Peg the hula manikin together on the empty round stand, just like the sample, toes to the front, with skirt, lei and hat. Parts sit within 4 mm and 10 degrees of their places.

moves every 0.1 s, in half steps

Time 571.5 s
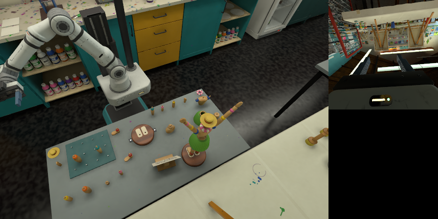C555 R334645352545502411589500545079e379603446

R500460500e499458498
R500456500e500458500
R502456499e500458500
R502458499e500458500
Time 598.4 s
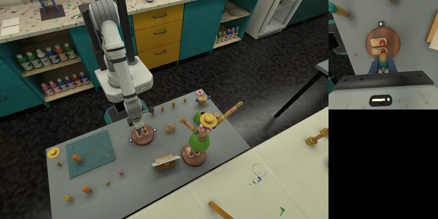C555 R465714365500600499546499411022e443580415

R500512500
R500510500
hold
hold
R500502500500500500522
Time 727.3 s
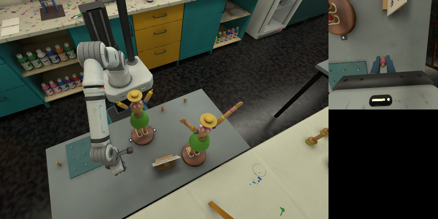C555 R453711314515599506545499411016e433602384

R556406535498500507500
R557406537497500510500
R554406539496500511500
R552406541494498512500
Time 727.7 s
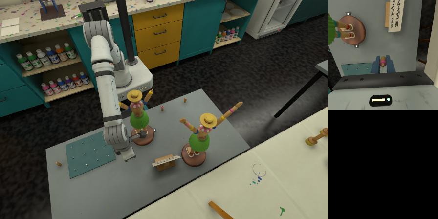C555 R464690322508600503545499411016e439589398

R549406543495498514500
R549406546494500515500
R547406547494500515500
R543408552494500515500
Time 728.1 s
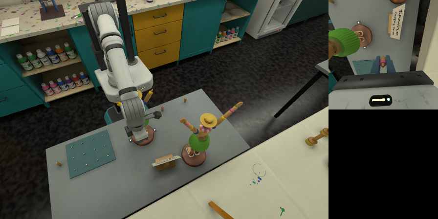C555 R475669332497600498545500411016e443581413

R540410555492500516500
R537410560492498516500
R533412565494498518500
R531416572492500519500
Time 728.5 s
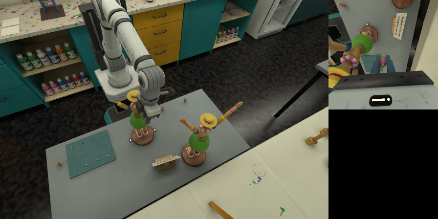C555 R483650346484598492546500411016e444575426

R529424579492500519500
R525430587494500518500
R518442595494500515500
R514456599494500515500
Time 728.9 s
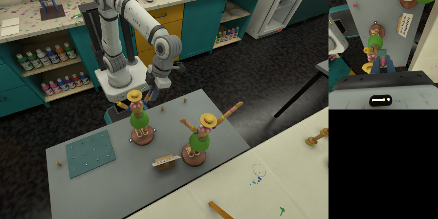C555 R488636366472595485546500411016e442571440

R509472589494500512500
R507488571499500508500
R502498539501500504500
R501500512
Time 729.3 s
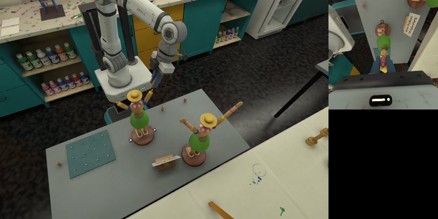C555 R489633378467593483546500411016e438569447

hold
hold
R505510503499500498500
R509520505498498497500
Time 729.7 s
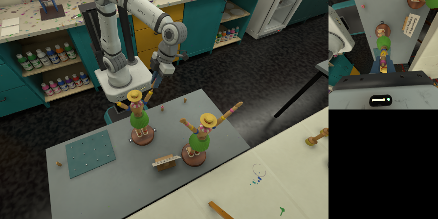C555 R490635378467593483546500411016e438569447

R505520503
R497514500
R493512498
R492512496
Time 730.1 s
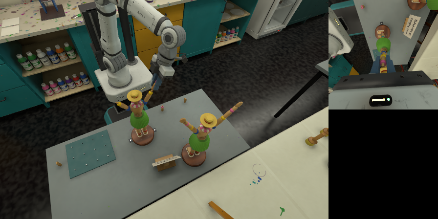C555 R489638378468593482547499411016e438569448

R493512495
R493512495
R493510498
R496506498
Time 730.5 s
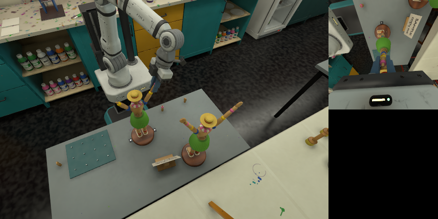C555 R488641377468593483546499411016e438569448

hold
R500502500
hold
hold
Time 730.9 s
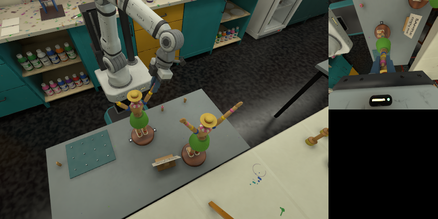C555 R488641377468593482547499411016e438569448

hold
R500500500500500500521
hold
hold
hold
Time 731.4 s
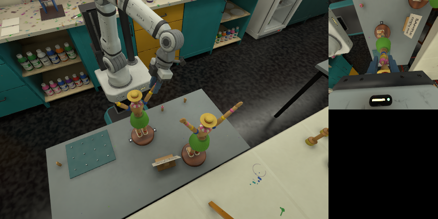C555 R488641377468593482547499411034e438569448

hold
hold
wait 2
R505482503
R513462507
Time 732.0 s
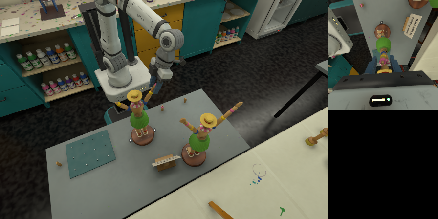C555 R488640378468593482547499411037e438569448

R519444511
R521440511500498500500
R521458514502488496500
R522488518504474492500
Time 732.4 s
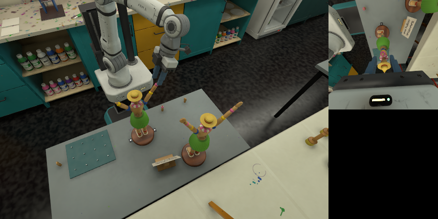C555 R493629380470594482550499413037e437569449

R527522532509458488500
R534550544513446487500
R535576554516438488500
R529594556516434488500
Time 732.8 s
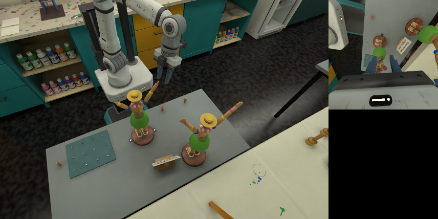C555 R499639389485597481579500438037e433568453

R520604555515436490500
R512608551515440493500
R504610548513444495500
R498610542512446496500
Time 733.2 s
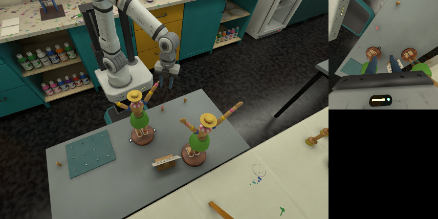C555 R503659399496599487597500475037e432568454

R492612539512450499500
R489612534513452500500
R486612531510454500500
R485612530507458499500
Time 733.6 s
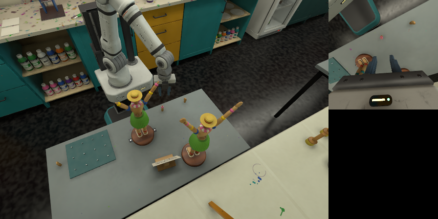C555 R501687408501600496599500517037e440569449

R485614527506462501500
R487610523504466502500
R490592520504474502500
R495570516503482500500
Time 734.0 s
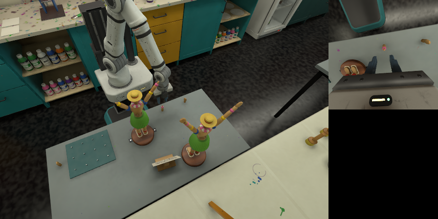C555 R498710413500600499591500541037e455574440

R497538510
R500512503500498500500
hold
hold
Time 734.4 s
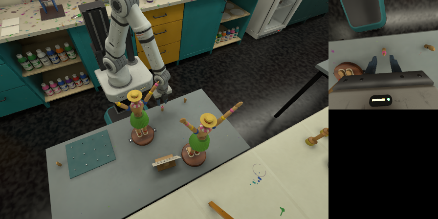C555 R498716414500600500589500545037e459576438

R501526502
R502552503502500499500
R504562502
R502556499
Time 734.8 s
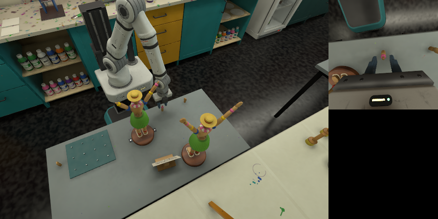C555 R499725414500600501589500545037e467581433

R500548500
R500540500
R498524501
hold
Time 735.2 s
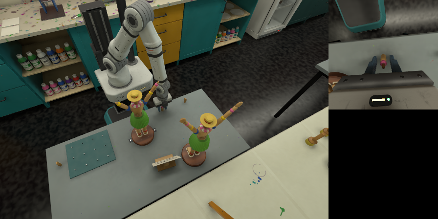C555 R499733414500600501589499545037e474586429

hold
hold
R500500500500500500463
hold
hold
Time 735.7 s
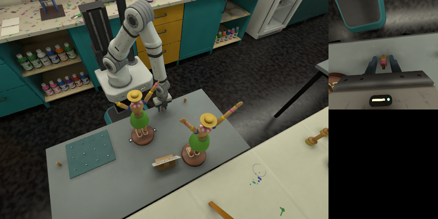C555 R499733414500600501589499545032e474586429

hold
hold
hold
hold
hold
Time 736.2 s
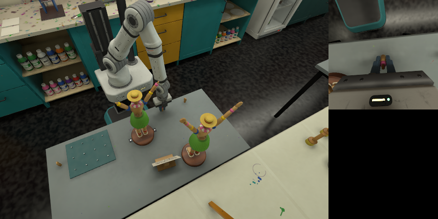C555 R499733414500600501589499545016e474586429

R500478500499500498500
R499452498500500497500
R488424494504500492500
R477408487506500488500
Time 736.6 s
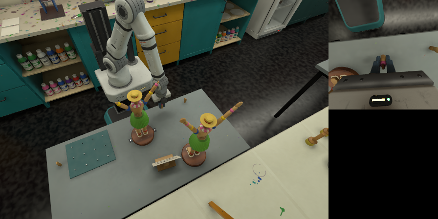C555 R497721413505600502589495545016e465580433

R462402481507500487500
R452402477509500485500
R448404472509500485500
R442406472509498485500
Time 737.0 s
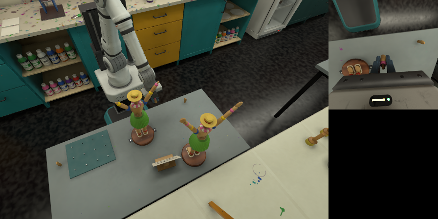C555 R486700408517598508588482544016e440570444

R439410471509498485500
R438410470509500485500
R439410467507500487500
R439410464507500487500
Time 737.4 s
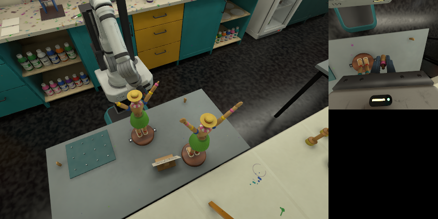C555 R473680402528595514585469543016e425567458

R438412462509500488500
R436412461509500488500
R440412458507498487500
R440412453507498487500
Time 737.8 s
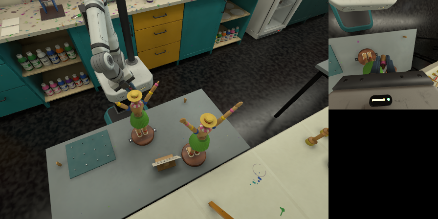C555 R461663395537591518581459542016e423568465

R443414446509500488500
R446418438509500488500
R452424429507500489500
R459432415507500489500
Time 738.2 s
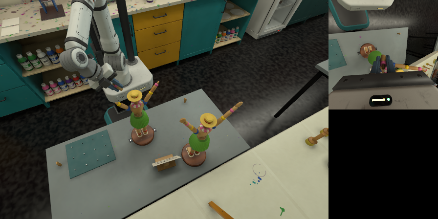C555 R448642380546586523576449540016e424567458

R469448402507500489500
R482464395505500491500
R493482407503500495500
R502494428503500498500
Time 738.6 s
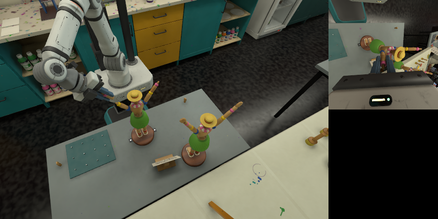C555 R445635360551582527573443538016e423570437

R505502458
R502502483
hold
hold
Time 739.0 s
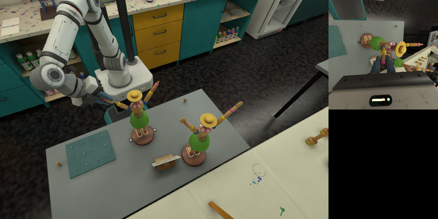C555 R445635356551582527572443538016e422571432

R504504502498500501500
R508506504498500504500
R509506505498500504500
R508508504
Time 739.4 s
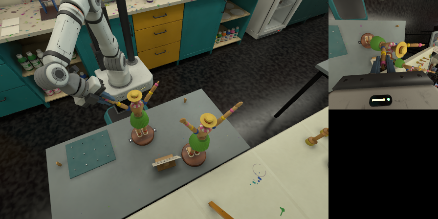C555 R447636357549583526574444539016e423571433

R507512502
R508512504
R508512504
R508510504
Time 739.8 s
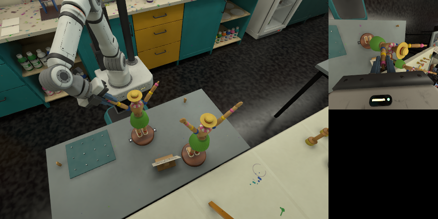C555 R448639358549583526574444539016e423571433

R505510503
R504508502
hold
hold
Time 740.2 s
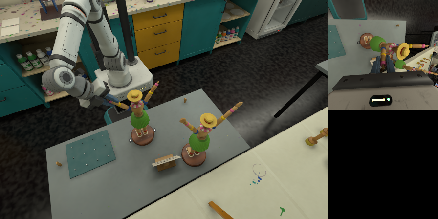C555 R449640358549583526574444539016e423571433

hold
R500500500500500500532
hold
hold
hold
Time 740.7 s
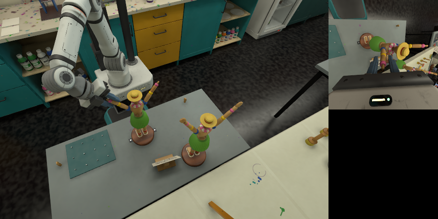C555 R449640358549583526574444539029e423571433

hold
hold
hold
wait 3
R484474492
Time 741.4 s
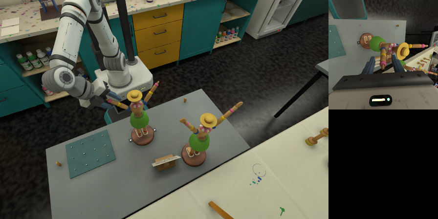C555 R449640358549583526574444539048e423571433

R468448485
R457440478498500501500
R452452474498498504500
R434488471496498511500
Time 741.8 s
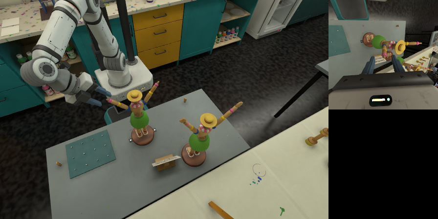C555 R442630354549584525574445539048e422572431

R416526467493498513500
R409558465491498515500
R409576465492496516500
R413586467491496517500
